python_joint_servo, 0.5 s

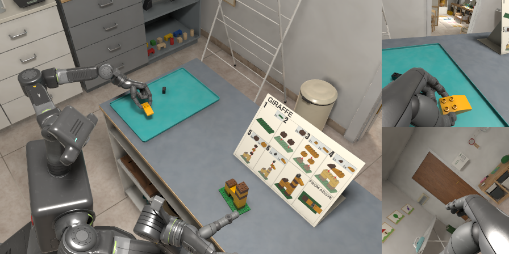R joints 77 20 13 133 -20 -101 77, 450 -444 425, 99 -11 6, -12 -99 11, 96, tips 15 -12 123, 21 106 124, 4 106 125, -13 107 122, -28 104 102. L joints 100 106 -89 114 122 -42 17, 425 398 71, 11 -68 -73, -99 -15 0, 15, tips 15 -26 124, 15 -67 125, 7 -44 68, -10 -40 61, -21 -40 55. Torso joints 159. Base. Camera 220 -716 1174, 24 62 -75, 94 -35 0
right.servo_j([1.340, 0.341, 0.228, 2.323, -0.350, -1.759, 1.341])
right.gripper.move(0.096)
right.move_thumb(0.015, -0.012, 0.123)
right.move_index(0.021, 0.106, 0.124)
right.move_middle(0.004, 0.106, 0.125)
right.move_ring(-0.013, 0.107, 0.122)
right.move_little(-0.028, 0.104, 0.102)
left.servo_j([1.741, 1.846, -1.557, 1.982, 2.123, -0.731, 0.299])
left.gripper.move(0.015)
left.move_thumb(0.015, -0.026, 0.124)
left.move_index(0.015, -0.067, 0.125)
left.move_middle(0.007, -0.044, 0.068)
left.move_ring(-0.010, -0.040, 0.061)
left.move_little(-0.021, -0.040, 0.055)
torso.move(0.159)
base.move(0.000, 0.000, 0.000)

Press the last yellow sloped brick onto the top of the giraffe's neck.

left.servo_j([1.700, 1.620, -1.315, 2.151, 1.740, -0.769, 0.918])
left.gripper.move(0.000)
left.move_thumb(0.016, -0.040, 0.120)
left.move_index(0.017, -0.053, 0.122)
left.move_middle(0.007, -0.044, 0.063)
left.move_ring(-0.010, -0.041, 0.056)
left.move_little(-0.021, -0.041, 0.052)
